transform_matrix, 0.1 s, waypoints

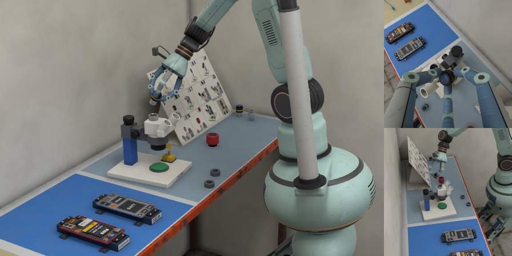R 444 -78 1024, 43 44 -79, 26 -90 -36, 27, tips 0 -22 146, 18 11 146, -19 11 146. Base. Camera -305 1759 1683, 30 -88 -37, -95 -32 -1
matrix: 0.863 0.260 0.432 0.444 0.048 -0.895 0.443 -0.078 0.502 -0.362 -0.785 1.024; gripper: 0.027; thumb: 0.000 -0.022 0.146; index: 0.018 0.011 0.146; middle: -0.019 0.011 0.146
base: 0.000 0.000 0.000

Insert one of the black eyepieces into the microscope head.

matrix: 0.800 0.483 0.355 0.361 0.300 -0.836 0.460 -0.021 0.519 -0.261 -0.814 1.034; gripper: 0.013; thumb: 0.000 -0.008 0.139; index: -0.001 -0.001 0.136; middle: 0.001 -0.001 0.136
